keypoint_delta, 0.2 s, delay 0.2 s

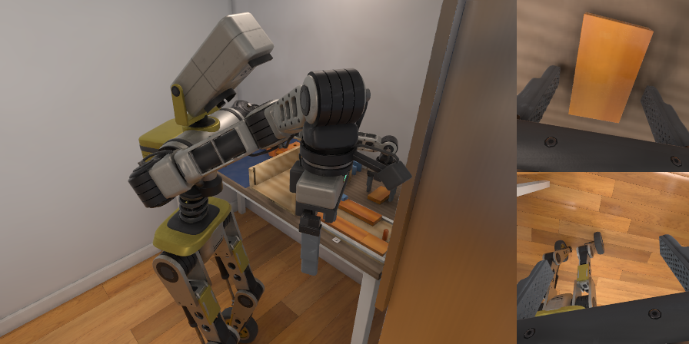R 80 321 360, 0 100 0, -40 0 -92, 110. L 455 725 1055, 0 100 0, 67 0 -74, 84. Base. Camera 748, -2 50 87, 100 4 0

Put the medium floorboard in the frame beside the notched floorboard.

R500500500 L500500500474500529526500471 B500500500
